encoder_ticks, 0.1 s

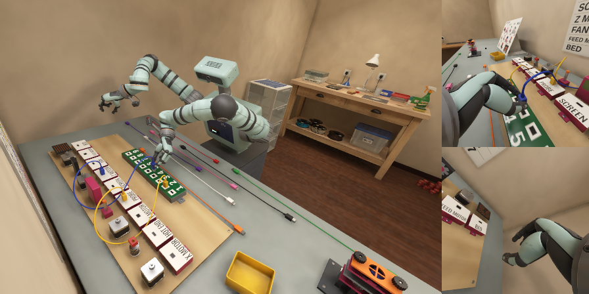R joints 158 79 -121 115 -148 110 -134, 583 -321 179, 9 -40 -91, 86 -43 28, 18, tips 12 18 104, 13 61 105, 5 36 62. L joints 143 31 -107 103 -142 127 -30, 578 44 85, 68 0 -73, -4 -100 -3, 5, tips 15 -25 105, 16 -48 105, 6 -38 53. Torso joints 86. Base. Camera 912 609 565, -68 -53 -51, -66 74 12
3841,2951,670,3361,365,3300,524,18,12,18,104,13,61,105,5,36,62,3673,2401,829,3216,427,3494,1702,5,15,-25,105,16,-48,105,6,-38,53,86,0,0,2048

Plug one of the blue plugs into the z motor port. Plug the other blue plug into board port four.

3846,2963,667,3365,365,3295,499,17,12,18,104,13,60,105,5,36,62,3670,2403,829,3218,425,3491,1703,0,16,-40,100,16,-34,99,6,-38,53,87,0,0,2048
